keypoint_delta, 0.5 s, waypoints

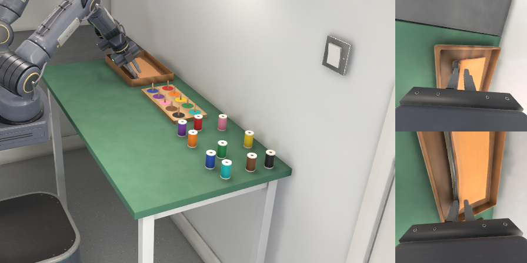R -212 794 1943, 44 87 23, 76 -50 41, 13. L -308 793 2120, 44 87 24, 76 -50 41, 13. Base. Camera 1617, 3 48 88, 100 -6 0

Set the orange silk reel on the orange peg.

R493498497 L495498496499500501499500501 B500500500
